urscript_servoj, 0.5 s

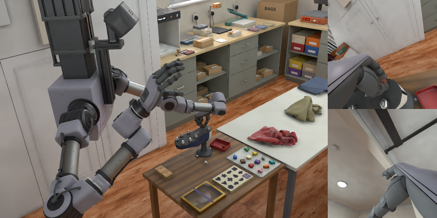R joints 14 71 139 -41 -36 125, 429 -272 830, 91 40 9, 0 -23 97, 96, tips 15 -12 123, 26 105 124, 5 106 125, -16 106 122, -40 102 103. L joints 51 19 25 -13 -105 138, 489 539 190, 0 0 -100, 91 -41 0, 9, tips 15 -34 124, 21 -58 125, 5 -58 125, -12 -43 55, -28 -40 51. Torso joints 579. Base. Camera 514 -1243 1232, -13 88 -46, 99 11 -7
servoj([0.2483, 1.2394, 2.4192, -0.7071, -0.6200, 2.1752]) # right
rq_move(0) # right
set_thumb([0.015, -0.012, 0.123]) # right
set_index([0.026, 0.105, 0.124]) # right
set_middle([0.005, 0.106, 0.125]) # right
set_ring([-0.016, 0.106, 0.122]) # right
set_little([-0.040, 0.102, 0.103]) # right
servoj([0.8833, 0.3237, 0.4301, -0.2193, -1.8380, 2.4085]) # left
rq_move(231) # left
set_thumb([0.015, -0.034, 0.124]) # left
set_index([0.021, -0.058, 0.125]) # left
set_middle([0.005, -0.058, 0.125]) # left
set_ring([-0.012, -0.043, 0.055]) # left
set_little([-0.028, -0.040, 0.051]) # left
set_torso([0.579])
set_base([0.000, 0.000, 0.0000])

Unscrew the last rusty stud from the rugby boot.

servoj([0.2497, 1.2350, 2.4201, -0.7031, -0.6183, 2.1678]) # right
servoj([0.8356, 0.3223, 0.5181, -0.2276, -1.8638, 2.3681]) # left
rq_move(220) # left
set_thumb([0.015, -0.031, 0.124]) # left
set_index([0.022, -0.060, 0.126]) # left
set_middle([0.005, -0.061, 0.125]) # left
set_little([-0.027, -0.039, 0.052]) # left
set_base([0.000, 0.000, -0.0004])
